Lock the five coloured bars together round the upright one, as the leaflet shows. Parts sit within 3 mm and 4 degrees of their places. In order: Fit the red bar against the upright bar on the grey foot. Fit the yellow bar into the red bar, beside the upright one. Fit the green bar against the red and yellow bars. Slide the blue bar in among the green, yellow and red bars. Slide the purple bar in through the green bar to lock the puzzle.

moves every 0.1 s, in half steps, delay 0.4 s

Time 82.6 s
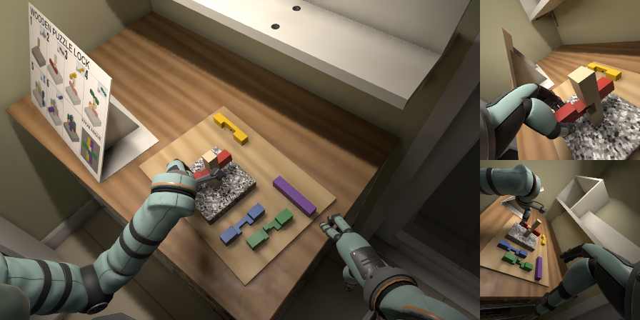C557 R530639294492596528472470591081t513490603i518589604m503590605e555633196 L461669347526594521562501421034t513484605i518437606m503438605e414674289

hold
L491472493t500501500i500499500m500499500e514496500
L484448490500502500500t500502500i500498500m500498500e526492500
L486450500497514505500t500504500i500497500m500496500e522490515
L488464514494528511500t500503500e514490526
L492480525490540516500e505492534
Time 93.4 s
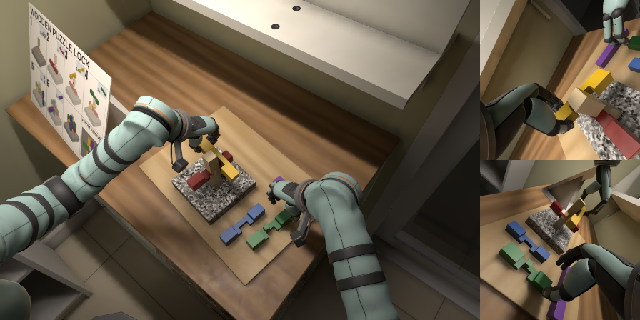C557 R512674331500600500437500578045t513510604i518568606m504569605e538638242 L469658364489598513423500436018t513477605i517446606m504447605e396655330

L488508500
L492508499500502500500
L496508499
L500508498
L500508498t500483495
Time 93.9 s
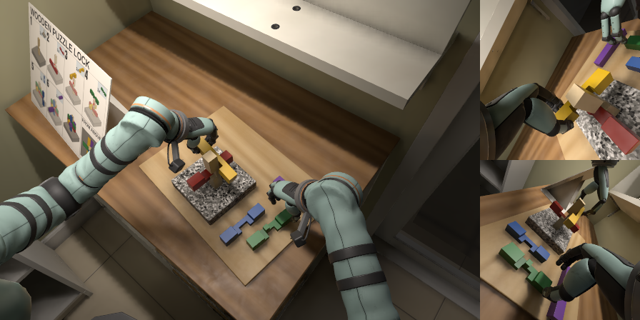C557 R512674331500600500437500578045t513510604i518568606m504569605e538638242 L467659364490599512422500437018t513477605i517446606m504447605e393656329

L500506498
L500506498
L500508498
L498508498
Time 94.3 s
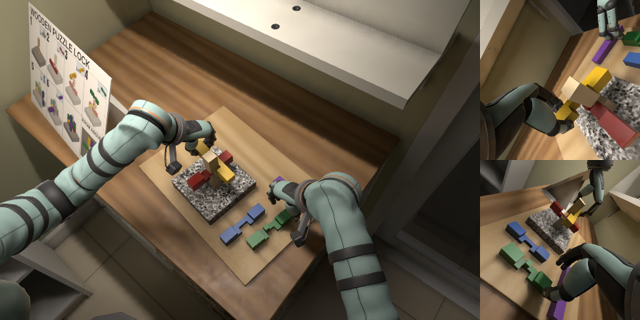C557 R512674331500600500437500578045t513510604i518568606m504569605e538638242 L466662364490599512422500438018t514477605i517446606m504447605e392657328

L498506498
L497506496
L497504496
L498502498
